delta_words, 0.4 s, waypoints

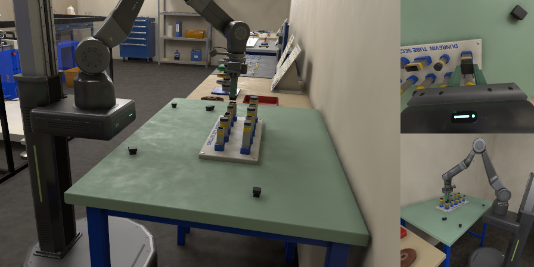R 137 308 1349, 0 100 0, 20 0 98, 29. Base. Camera 431, 1 33 94, 100 -3 0

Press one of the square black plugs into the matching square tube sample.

R right 1 near 1 tipaway 0 close 28 B500501500
